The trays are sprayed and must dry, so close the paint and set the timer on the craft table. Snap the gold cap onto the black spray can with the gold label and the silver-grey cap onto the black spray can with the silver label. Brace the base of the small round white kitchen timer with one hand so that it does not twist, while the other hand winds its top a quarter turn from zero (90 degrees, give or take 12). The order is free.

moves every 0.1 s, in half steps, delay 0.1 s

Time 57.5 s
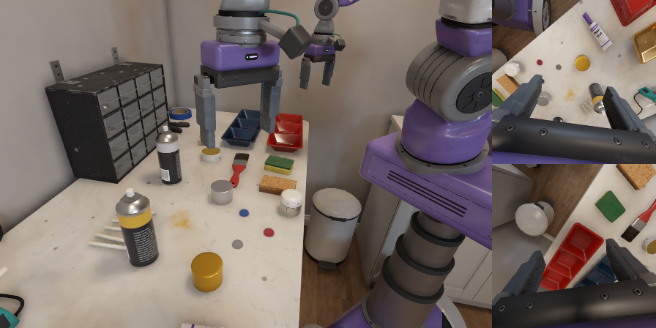C531 R560562486500600500416500446094e622471460 L499545345500600500416500446094e564450353

hold
L497514501502494501500
L495538502504484501500
L490556503505476504500
L488564504504472506500
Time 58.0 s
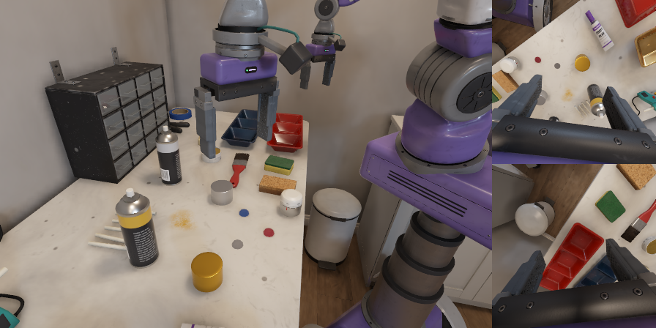C531 R560562486500600500416500446094e622471460 L498550346499600502421500439094e562451352

L488568504506470507500
L488568504506468507500
L488568504506468507500
L488568504506470507500
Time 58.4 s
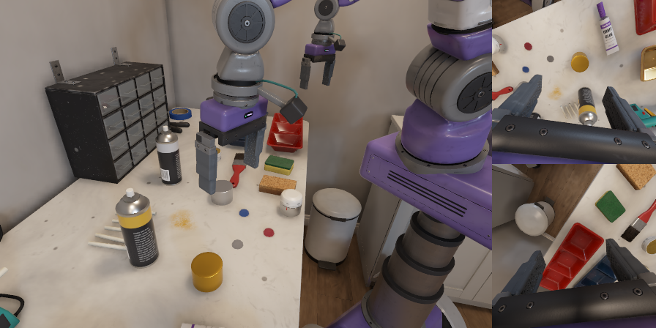C531 R560562486500600500416500446094e622471460 L495565347494600505437500422094e554455351

L488568504504470506500
L488568504503468508500
L488568504503468508500
L487568501503470508500
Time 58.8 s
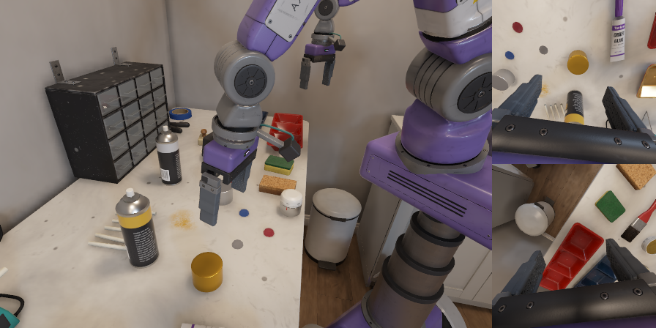C531 R560562486500600500416500446094e622471460 L492581347487599506458500409094e544461351

L488568504503470508500
L488568504501470507500
L488568502501468509500
L487566501501468509500
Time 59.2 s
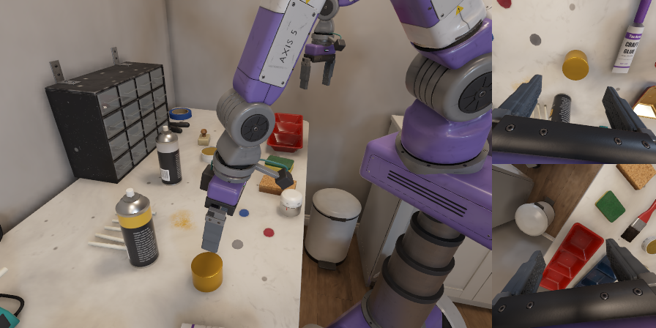C531 R560562486500600500416500446094e622471460 L489596348481598504480500402094e534469350

L488562502501472509500
L490556503501476507500
L493538501500484504500
hold
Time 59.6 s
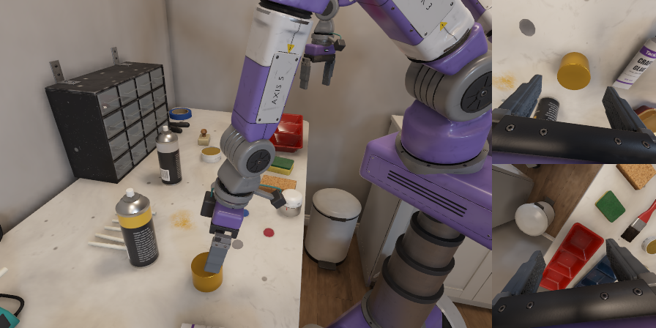C531 R560562486500600500416500446094e622471460 L487609348475597500500500400094e525480348

hold
hold
L500504500500500500492
L494522500
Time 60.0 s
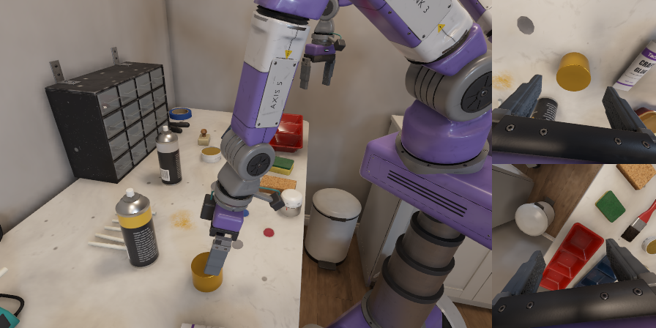C531 R560562486500600500416500446094e622471460 L487610348474597500501500400094e524482348

L488540502
L487554501
L483560500
L486554498
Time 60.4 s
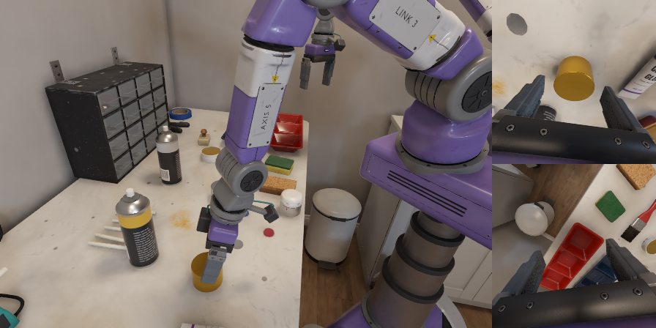C531 R560562486500600500416500446094e622471460 L484619348474597500502500400086e520489347

L489542500
L493528501
L496520500
L498510499
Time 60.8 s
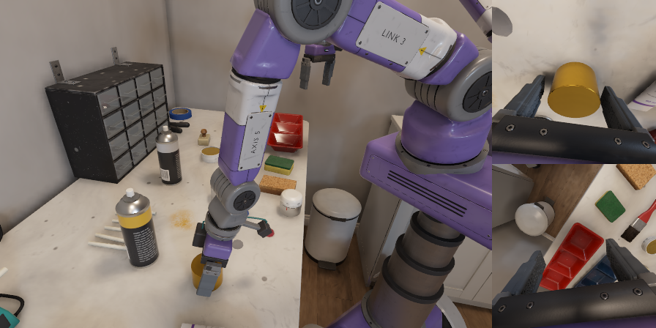C531 R560562486500600500416500446094e622471460 L482628348474597500501500400086e516498346

L498502499
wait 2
L500500500500500500460
L500500500500500500460
L500500500500500500460
hold
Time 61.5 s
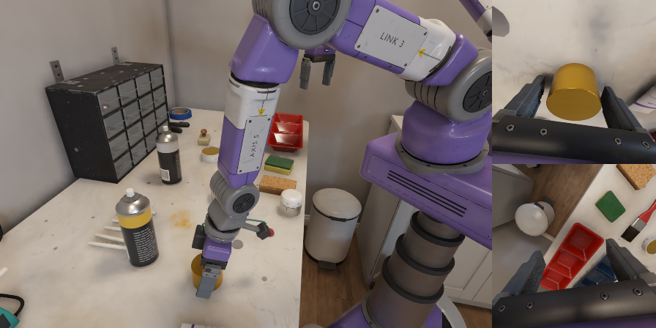C531 R560562486500600500416500446094e622471460 L482629348474597500502500400086e515499346

hold
L500500500500500500460
L500500500500500500490
L500500500500500500490
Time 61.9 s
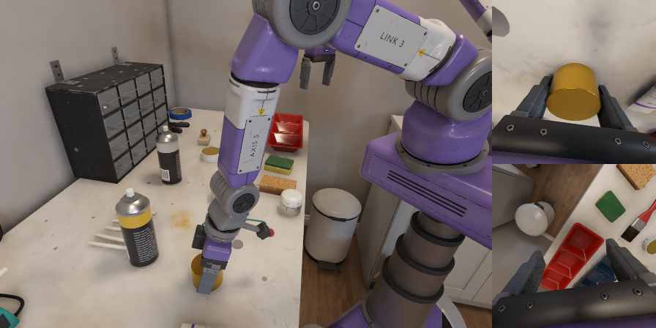C531 R560562486500600500416500446094e622471460 L482629348474597500502500400068e515499346

L500500500500500500490
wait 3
L500496500
L497476501
L497452501
L497428503
L495412502
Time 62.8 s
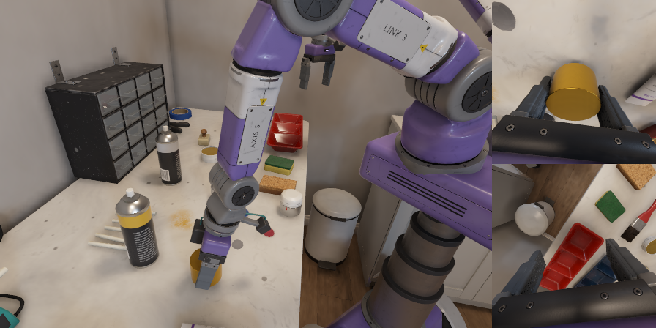C531 R560562486500600500416500446094e622471460 L481623348474597500501500400068e517495347

L495406502
L495406502500498500500
L492404503
L490404504
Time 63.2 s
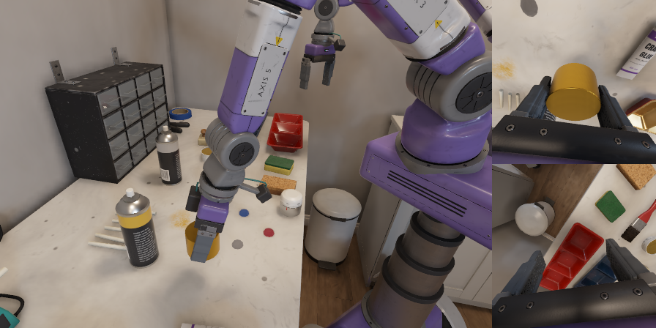C531 R560562486500600500416500446094e622471460 L480603349474596499502500400068e525478353

L481408505501498498500
L468414509
L450424517
L435438521
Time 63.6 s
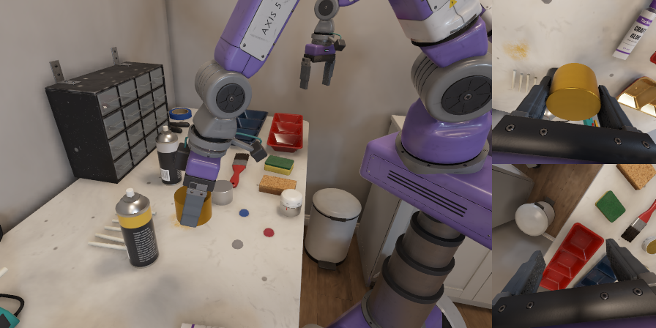C531 R560562486500600500416500446094e622471460 L476582350474597500503501400068e535466360

L422460527500498500500
L415482530
L411500533499498502500
L415510530
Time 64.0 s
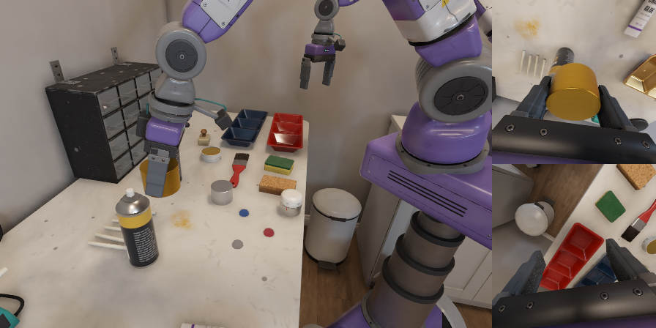C531 R560562486500600500416500446094e622471460 L460573356475597499504500400068e532469366

L429512525
L447510520
L472504510
hold
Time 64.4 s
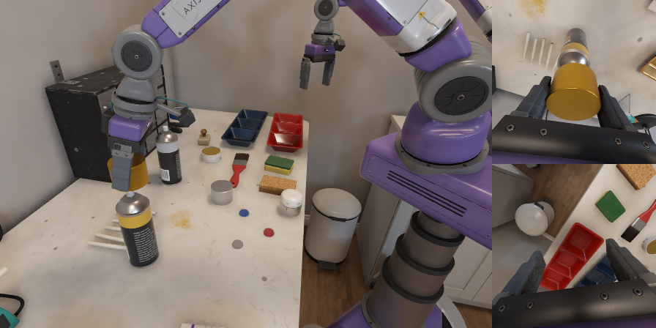C531 R560562486500600500416500446094e622471460 L444575362474597499505500400068e523479371

hold
L500500500
L500504500
L500520500
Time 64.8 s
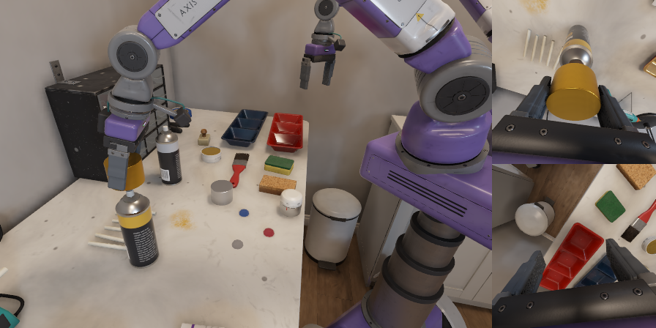C531 R560562486500600500416500446094e622471460 L443575362474597499505500400068e522480371

L500536500
L500544500
L500544500
L500534500
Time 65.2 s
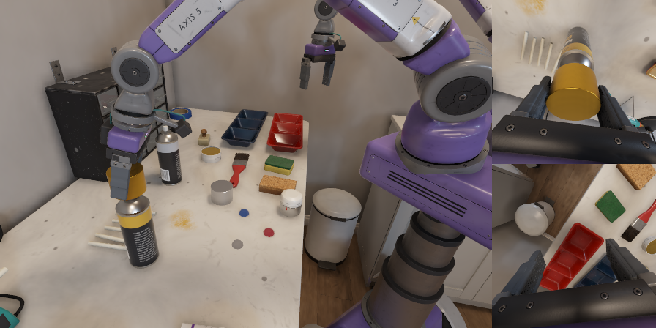C531 R560562486500600500416500446094e622471460 L443582362474597499505500400068e520483371

L500522500
L500516500
L500514500
L500508500
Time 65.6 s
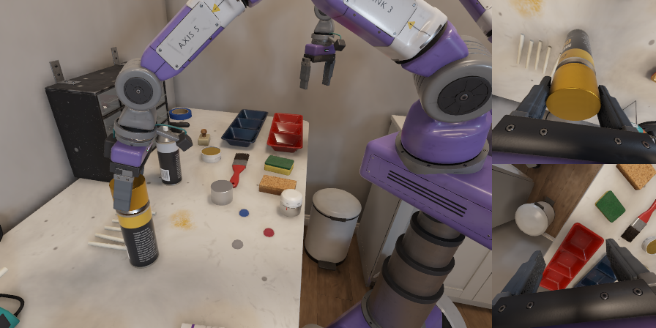C531 R560562486500600500416500446094e622471460 L443588362474597499505500400068e518486371

hold
hold
L500500500
L500506500
L500512500
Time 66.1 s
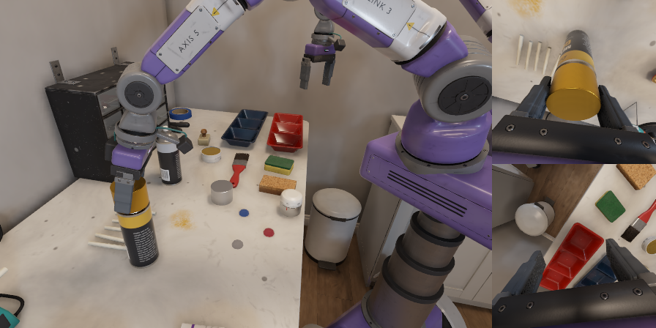C531 R560562486500600500416500446094e622471460 L443589362474597499505500400068e518487371

L500514500
L502518501
L502524501
L502528501
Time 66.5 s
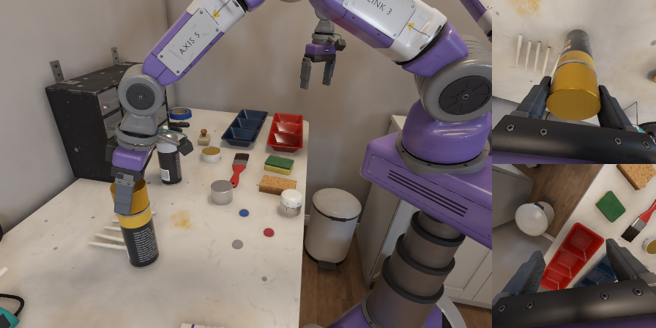C531 R561562486500600500416500446094e622471460 L443589362473596499505500400068e517488371

L502530501
L504532501
hold
L504534501
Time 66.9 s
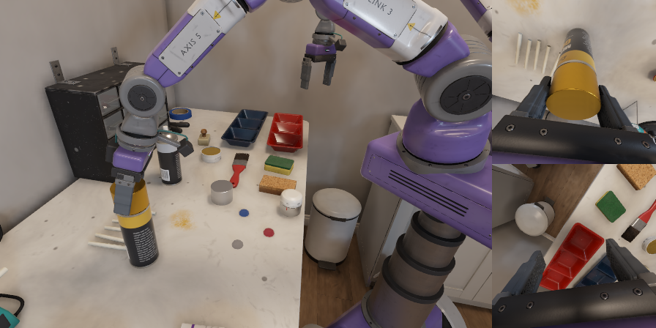C531 R561562486500600500416500446094e622471460 L443590362472596499505500400068e517488371

hold
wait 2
L504526501500500494526
L504518501
L504512501
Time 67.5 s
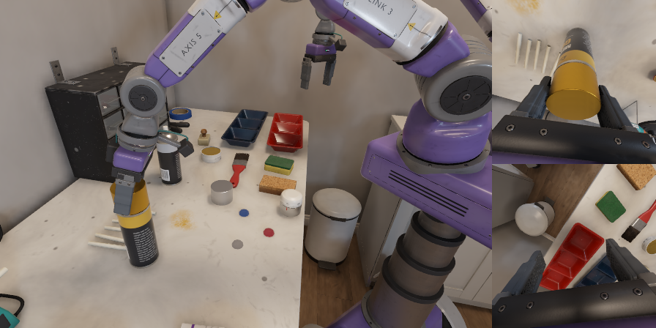C531 R561562486500600500416500446094e622471460 L443590362472596498505500400068e517488371

L504508501
L500504500
L501496498
hold
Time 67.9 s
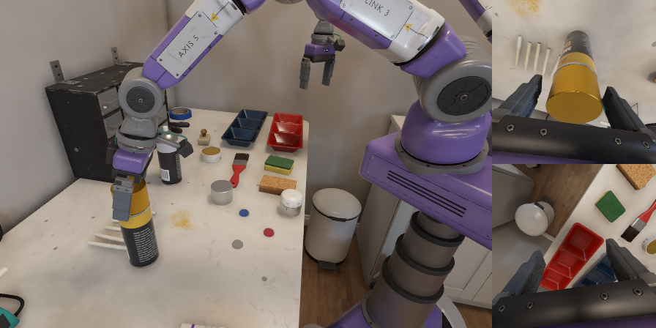C531 R560562486500600500416500446094e622471460 L443591362474596499505500400094e517488371

L500494500
L504476501
L514454503
L536444512500498500500
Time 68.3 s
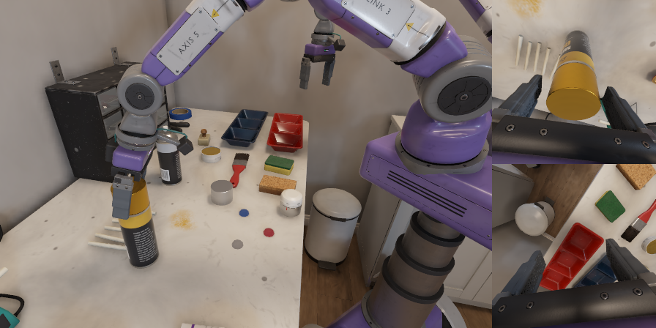C531 R560562486500600500416500446094e622471460 L443588362474597499505500400094e518486371

L559448526500496500500
L576474537499492502500
L584502543499488502500
L583518546499488502500
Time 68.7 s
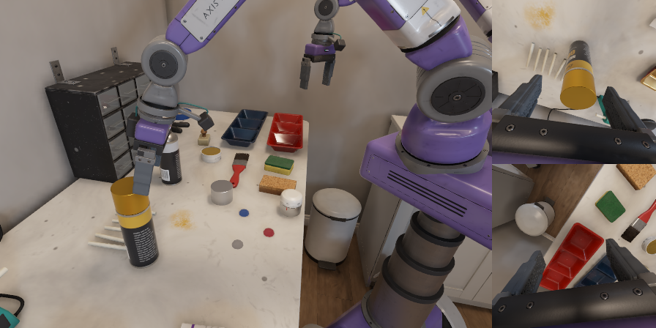C531 R560562486500600500416500446094e622471460 L455578367473596498508500400094e528473373

L579526549499488502500
L575530556499488502500
L568532562499488502500
L558534571499488502500
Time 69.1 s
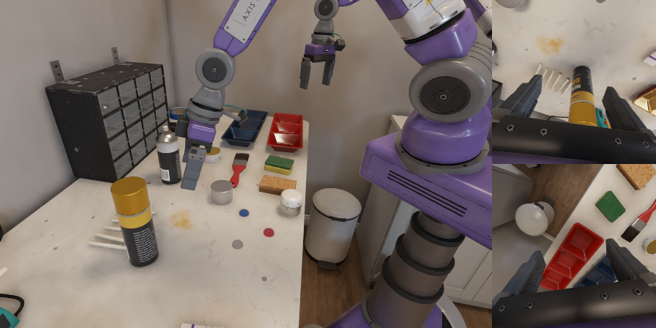C531 R560562486500600500416500446094e622471460 L473583378471596495517500402094e535467383

L546534579499488502500
L531534584499488502500
L521534588499488502500
L515538590499488504500
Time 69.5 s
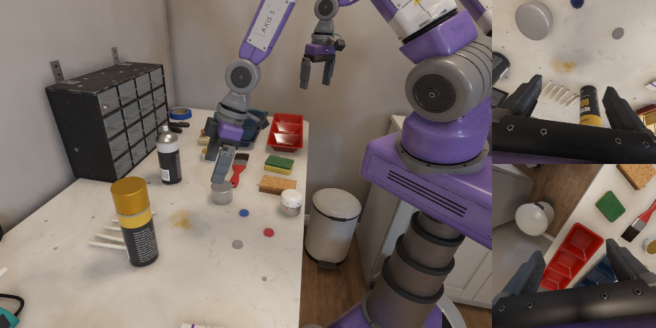C531 R560562486500600500416500446094e622471460 L483591395470595492527500404094e539471401

L516544588499488504500
L518552578501488503500
L521560567501490503500
L520558547499492502500
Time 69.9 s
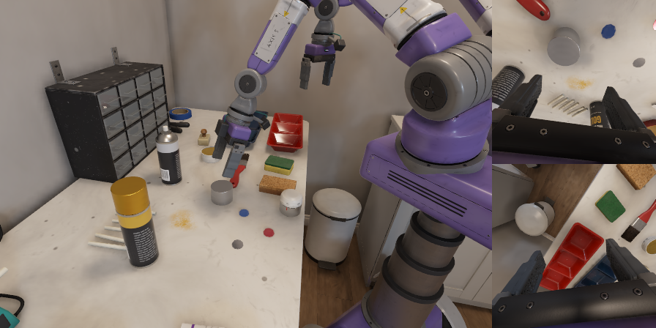C531 R560562486500600500416500446094e622471460 L487601414469594488536500407094e545482420

L518546529499494502500
L510526513
hold
hold
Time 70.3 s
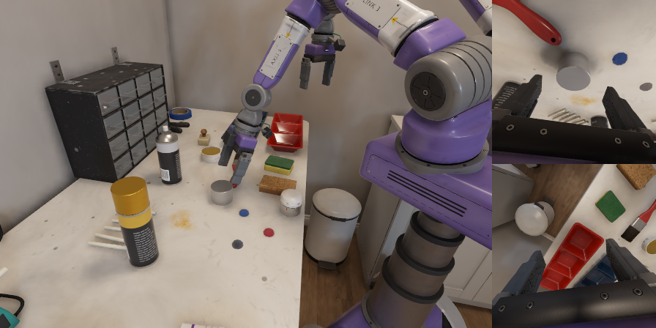C531 R560562486500600500416500446094e622471460 L490610421468594486540500408094e548491429

L500500500
L500504500500500500492
L493520497
L485538494
